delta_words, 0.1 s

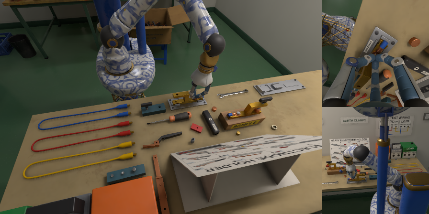R 168 536 499, -9 100 -3, 23 -1 -97, 2, tips 0 -9 146, 7 4 145, -9 4 147. Base. Camera 583, 1 78 62, 100 -1 0

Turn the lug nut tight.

R left 1 up 6 tipaway 2 ccw 16 tipright 1 open 2t500500501i502502503m501501500 B500500500
